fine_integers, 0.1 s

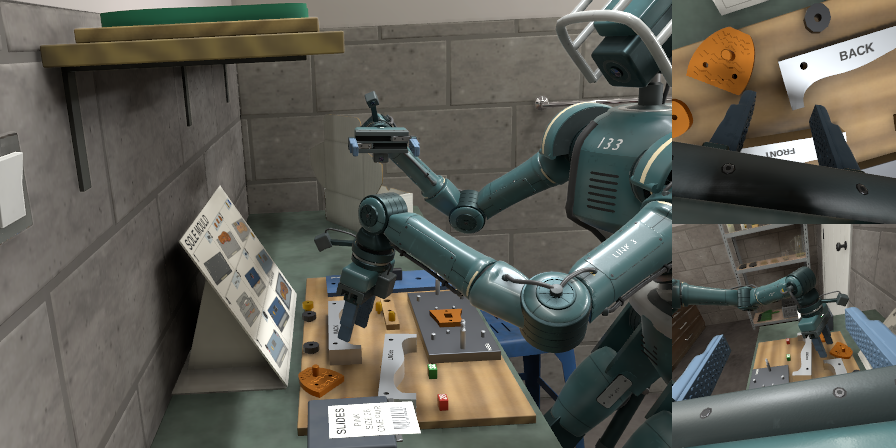R 475 -156 340, 0 100 -7, 100 1 5, 110. L 564 121 89, 25 -12 -96, -49 -87 -2, 53. Base. Camera 600 1147 547, -1 -97 -26, -100 3 -5
47547,-15601,33993,-12294,-13041,-12119,11000,56371,12102,8943,29530,-7839,4273,5257,0,0,0

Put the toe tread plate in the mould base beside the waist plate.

47549,-15606,33983,-12289,-13041,-12117,11000,60528,14517,8227,30365,-4540,5064,5257,-24,-10,-1
